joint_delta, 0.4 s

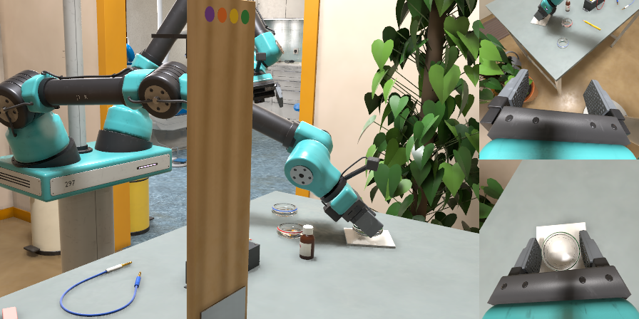R joints -14 83 36 4 20 148, 936 44 39, 62 44 -66, 58 -81 0, 64. L joints 19 13 127 84 31 28, 482 277 241, 65 -54 -54, -71 -68 -19, 94. Camera 1383 -1017 420, -59 78 -22, 79 61 2

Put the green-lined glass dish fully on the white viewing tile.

R500507489500505500495
